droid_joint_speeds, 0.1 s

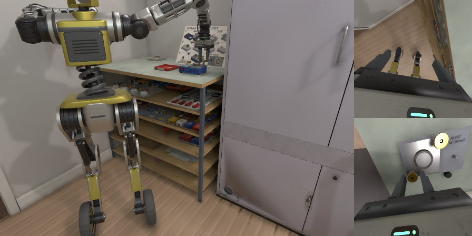R joints 21 118 -54 88 -60 64 22, 244 -625 930, 0 1 -100, 75 66 0, 36. L joints 102 15 -90 95 -78 92 -100, 403 -1 1003, 0 0 -100, 0 -100 0, 110. Torso joints 384. Base. Camera -1044 -118 1156, 88 -22 -41, -26 -97 -3

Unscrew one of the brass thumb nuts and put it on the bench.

[-0.38, 0.13, 0.09, -0.03, 0.33, -0.18, 2.03, 0.67, 0.00, 0.00, 0.00, -0.01, 0.00, 0.00, -0.01, 0.00, 0.000, 0.000, 0.000, 0.00]
